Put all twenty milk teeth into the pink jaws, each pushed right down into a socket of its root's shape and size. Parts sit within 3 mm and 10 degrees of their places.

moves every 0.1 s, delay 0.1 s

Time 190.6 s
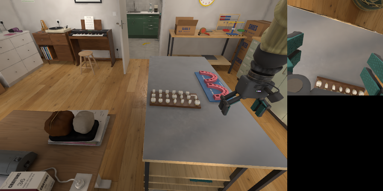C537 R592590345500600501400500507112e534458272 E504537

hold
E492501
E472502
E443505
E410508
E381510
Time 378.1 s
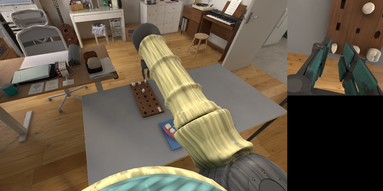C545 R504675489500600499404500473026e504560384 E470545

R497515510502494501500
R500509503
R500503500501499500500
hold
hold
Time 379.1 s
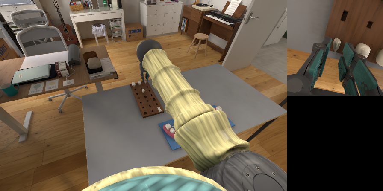C545 R503687493500600500406500467026e507573386 E470545

R500507499
R500500499
hold
R500500499500501500474
hold
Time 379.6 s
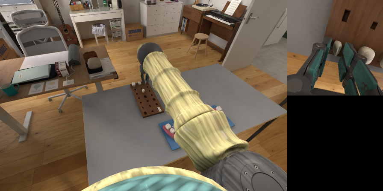C545 R503689493500600500405500468024e507575387 E470545

R500499500500500500500
hold
hold
hold
R499493499
R499485499
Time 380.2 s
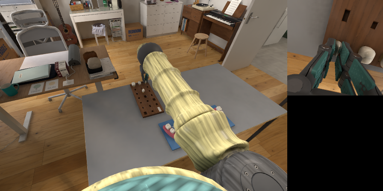C545 R503688493500600500405500468012e507574386 E470545

R499473500
R501465497
R507460488500504500500
R514461475500507500500e489443489
R521470463500509500500
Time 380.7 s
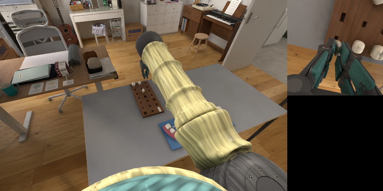C545 R505673489500600501404500471012e504553383 E470545

R526482455499509499500
R528492451499509499500
R529497451499510500500
R529499451499510500500e502466487
R529499450499509500500
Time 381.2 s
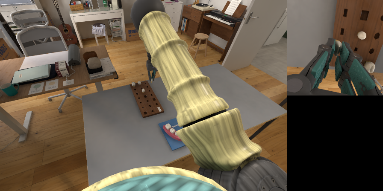C545 R521666462499600502401499490012e504527375 E470545

R528499450499509499500
R529500451499509499500
R529500451499509500500
R529500451499509500500e515476491
R529500451499509500500e515478492
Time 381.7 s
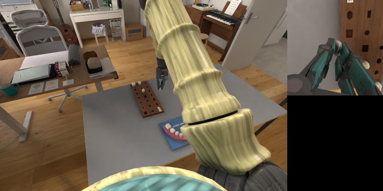C545 R534666439499600501400499505012e511511370 E470545

R528499451499510500500
R528499451499510500500
R529500451499509500500
R529500451499509500500
R528499451499509500500
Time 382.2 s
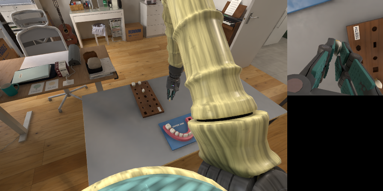C545 R551666410499600501403498524012e527500366 E470545

R528499451500509500500
R529499451500509499500e538486492
R529500451499509499500e540489492
R528501451499509500500e547491491
R528504452499509500500e555494491
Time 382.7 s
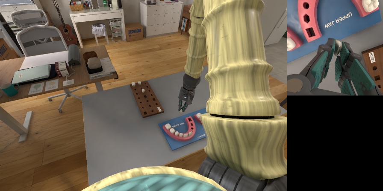C545 R566666383499600501408498540012e552492361 E470545

R528507453499509500500e560499490
R523510461500509500500
R516512471500508500500
R508511484499505499500
R503510493499503499500
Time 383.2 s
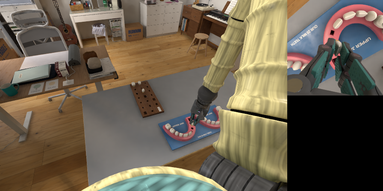C545 R576671365498600501415498552012e579494358 E470545

hold
R500501499
hold
hold
R500513500499500500500
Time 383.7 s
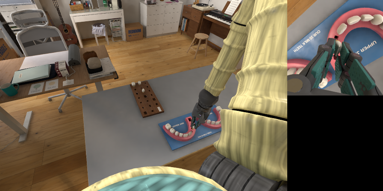C545 R577673365499600501416499554012e580496358 E470545

R501525500498500500500
R501526500
R501520500e516521509
R500517498500501500500e517519507
R499515498e516518506
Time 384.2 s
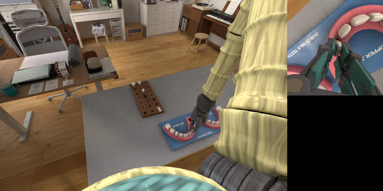C545 R577685365499600498416500554012e586508365 E470545

R500510499
hold
hold
R500502500500500500510
R500502500500500500508
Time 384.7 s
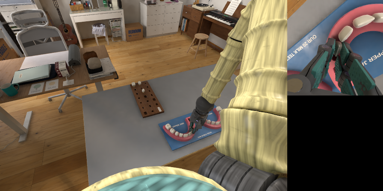C545 R577688365498600498416500554019e588511366 E470545

hold
hold
R500499499
R500494499
R499486500
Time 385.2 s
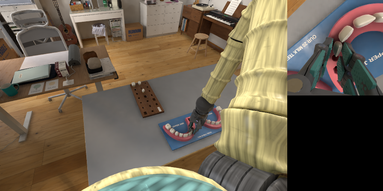C545 R577688364498600498416500554021e588510365 E470545

R499477500
R497471502500499500513
R488469513500495500500
R477471527500491500500
R468481538500489499500
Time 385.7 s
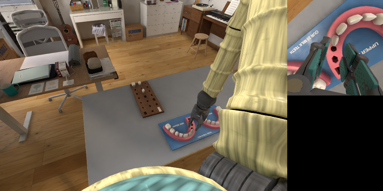C545 R574674369498600499414499550034e568496362 E470545

R464490542500489500500
R464496543500489500500
R465499544500489500500e441509506
R464500543501489501500e447512505
R464500543501489501500e454512504
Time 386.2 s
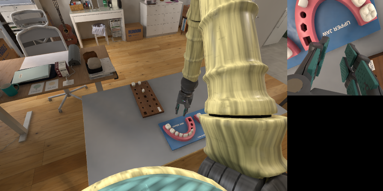C545 R556670391500600498405500531034e532498365 E470545

R464500543501490500500e459513503
R465500543501490500500e463515502
R465500544501489501500e466515502
R464500544501489501500e470517503
R464500543501489500500
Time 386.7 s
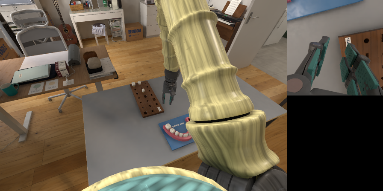C545 R535670417499600499400500510034e511507367 E470545

R464500543501489500500
R464500543501489500500
R465500543501489500500
R465501544501489501500
R465502543501490501500e484526507
